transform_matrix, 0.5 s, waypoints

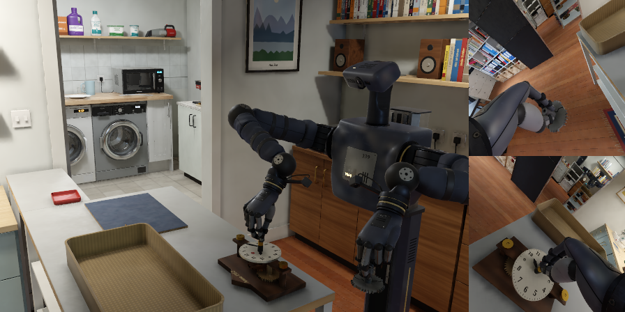R 513 -2 126, 1 0 -100, 98 17 1, 0, tips 15 45 123, 23 51 125, 5 49 124, -10 41 63, -21 39 57. L 495 361 184, 0 0 -100, -97 -26 -1, 5, tips 15 -34 124, 24 -51 126, 7 -58 125, -10 -42 56, -22 -42 51. Base. Camera 1219 915 666, -54 -81 -25, -83 55 1
right matrix: -0.174 0.985 0.010 0.513 0.985 0.174 0.001 -0.002 -0.001 0.010 -1.000 0.126; gripper: 0.000; thumb: 0.015 0.045 0.123; index: 0.023 0.051 0.125; middle: 0.005 0.049 0.124; ring: -0.010 0.041 0.063; little: -0.021 0.039 0.057
left matrix: 0.260 -0.966 0.005 0.495 -0.966 -0.260 0.002 0.361 -0.001 -0.005 -1.000 0.184; gripper: 0.005; thumb: 0.015 -0.034 0.124; index: 0.024 -0.051 0.126; middle: 0.007 -0.058 0.125; ring: -0.010 -0.042 0.056; little: -0.022 -0.042 0.051
base: 0.000 0.000 0.000

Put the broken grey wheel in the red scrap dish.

right matrix: -0.173 0.985 0.000 0.515 0.985 0.173 0.000 -0.002 0.000 0.000 -1.000 0.109; thumb: 0.016 0.050 0.122; index: 0.023 0.049 0.125; middle: 0.006 0.048 0.124; ring: -0.010 0.041 0.062; little: -0.021 0.040 0.056
left matrix: 0.260 -0.966 0.002 0.497 -0.966 -0.260 0.002 0.361 -0.001 -0.002 -1.000 0.183; gripper: 0.000; thumb: 0.014 -0.041 0.122; middle: 0.006 -0.051 0.123
